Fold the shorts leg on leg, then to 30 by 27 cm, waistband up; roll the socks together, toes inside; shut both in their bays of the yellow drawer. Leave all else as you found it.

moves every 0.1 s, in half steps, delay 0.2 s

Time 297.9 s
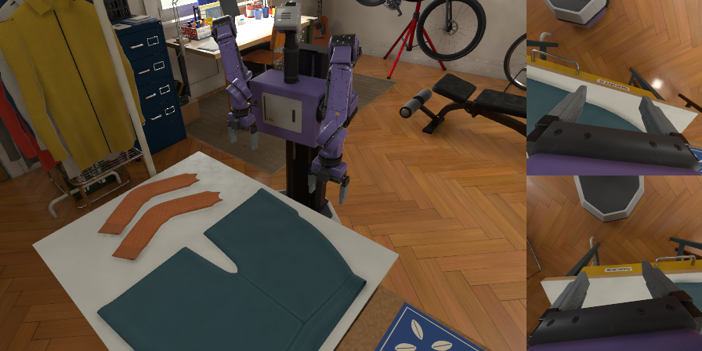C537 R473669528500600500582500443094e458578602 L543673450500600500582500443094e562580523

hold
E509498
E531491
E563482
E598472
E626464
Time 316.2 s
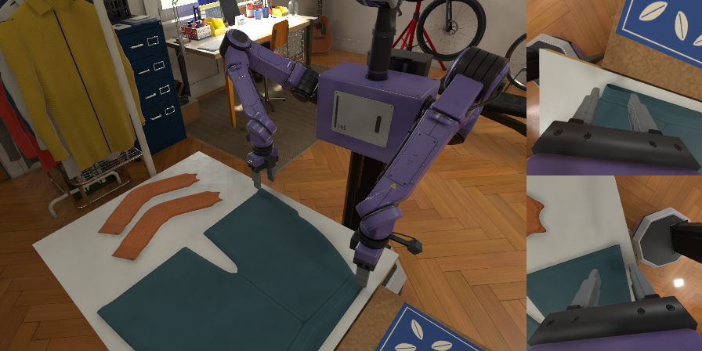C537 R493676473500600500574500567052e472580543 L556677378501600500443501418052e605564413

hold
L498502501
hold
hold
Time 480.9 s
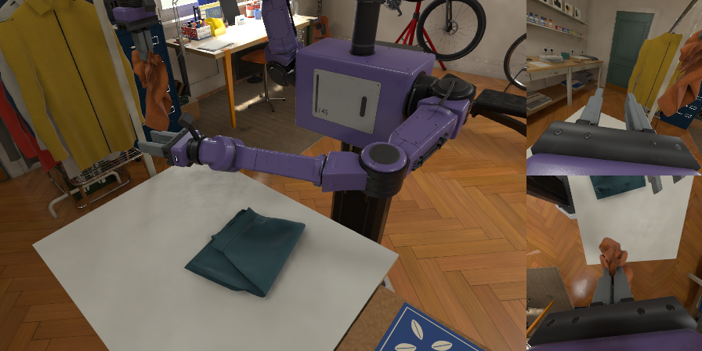C537 R418567476500600500443500418008e501522489 L423600426406500535535500594040e556599385

R475510430498486500500e464520476 L500500500
R480510433498486500500
R486508439500486502500
R490508443500486502500
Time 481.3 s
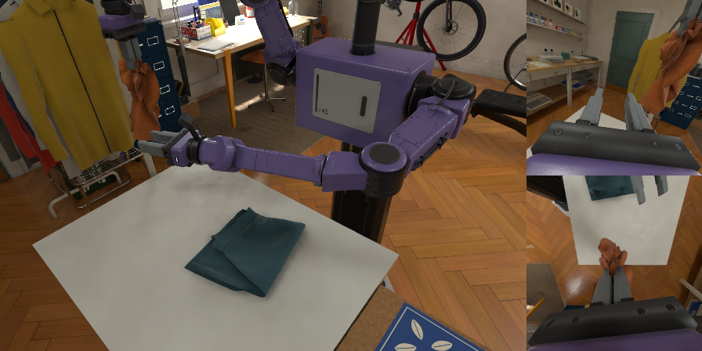C537 R413569463500600500450500413008e493526484 L423600426406500535535500594040e556599385

R495508450500486500500
R501510454500486500500
R507510460498486500500
R512510467500486500500
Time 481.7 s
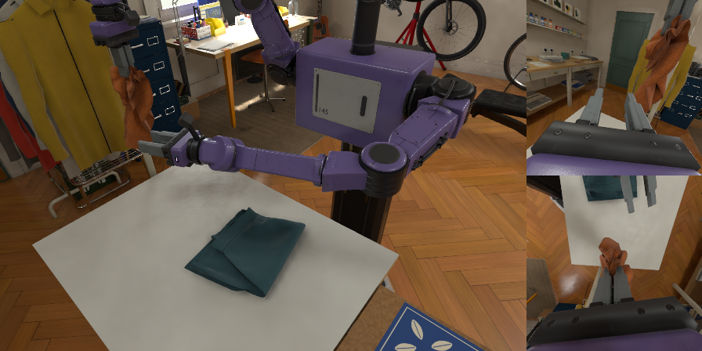C537 R411570455500600500456500410008e490528482 L423600426406500535535500594040e556599385

R520508471500488500500
R528508476500490500500
R538510474
R550510475
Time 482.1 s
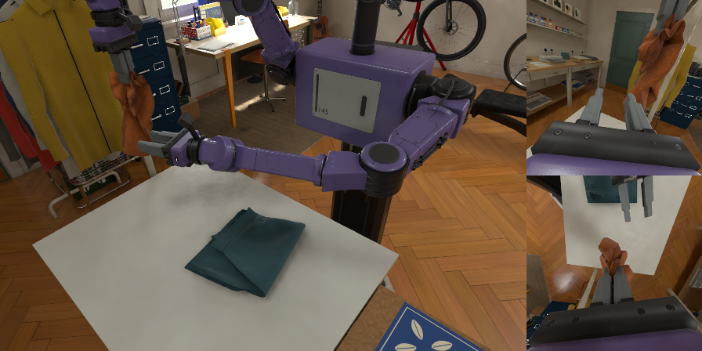C537 R414572450500600500463500407008e491529480 L423600426406500535535500594040e556599385

R560510472500498500500
R568510468
R572510469
R570510469e556488502
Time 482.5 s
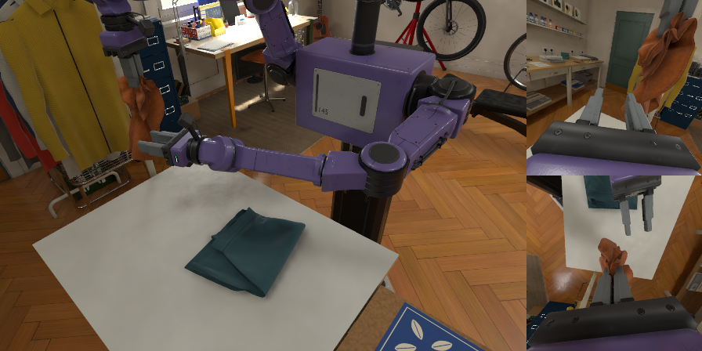C537 R421573446500600500464500407008e497528478 L423600426406500535535500594040e556599385

R564508470e545486513
R556506472e531486520
R540502469e513488521
R525500462e493492516
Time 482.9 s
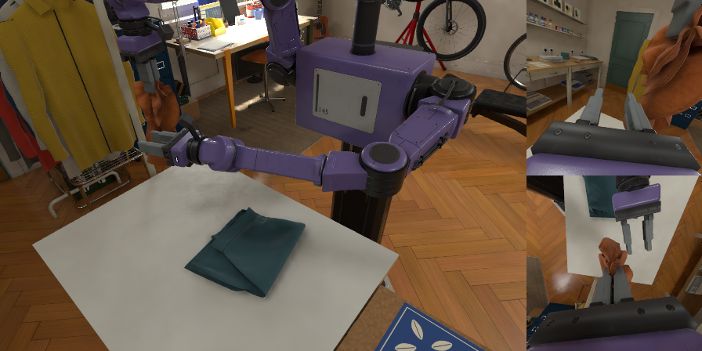C537 R432575440500600500464500407008e507525479 L423600426406500535535500594040e556599385

R507500452e476502502
R494500445
R485500447
R483500455
